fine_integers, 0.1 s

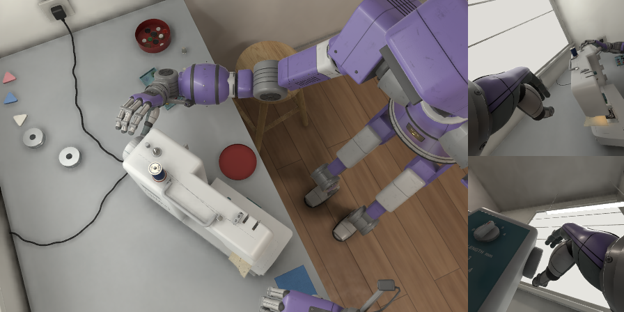R 582 -411 240, 83 56 -8, 7 2 100, 81, tips 15 -1 125, 21 94 125, 4 95 125, -13 95 122. L 551 86 335, 19 -34 -92, -60 71 -38, 23, tips 16 -28 124, 21 -66 125, 4 -67 125, -12 -69 122. Camera 619 39 1144, -20 -27 -94, -79 61 -1
58249,-41067,24033,9269,16972,15927,8084,1477,-133,12472,2088,9410,12518,372,9493,12502,-1254,9478,12178,55095,8597,33501,-10142,28381,-6013,2282,1577,-2839,12358,2088,-6574,12510,415,-6668,12490,-1237,-6926,12162

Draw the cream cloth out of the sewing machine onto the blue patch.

57035,-42436,24901,10412,18219,15147,8102,1464,-119,12474,2093,9416,12515,422,9544,12503,-1247,9439,12172,56428,9230,29547,-7654,28751,-6959,2787,1447,-2563,12406,2089,-6760,12556,414,-6865,12516,-1242,-6987,12169
